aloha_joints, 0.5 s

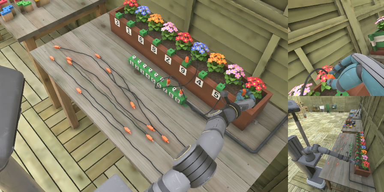R joints 15 51 28 82 19 -33 40, 747 60 214, 79 55 -29, 58 -81 6, 8, tips 13 26 104, 19 46 106, 4 48 105. Torso joints 566. Base. Camera 9 -147 1035, 41 45 -79, 74 -67 0
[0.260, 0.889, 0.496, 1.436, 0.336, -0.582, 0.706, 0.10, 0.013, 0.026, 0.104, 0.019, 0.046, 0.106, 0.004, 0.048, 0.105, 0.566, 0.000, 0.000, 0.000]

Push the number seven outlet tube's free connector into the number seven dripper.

[0.274, 0.913, 0.513, 1.420, 0.308, -0.591, 0.745, 0.00, 0.015, 0.036, 0.101, 0.017, 0.038, 0.103, 0.004, 0.044, 0.103, 0.566, 0.000, 0.000, 0.000]
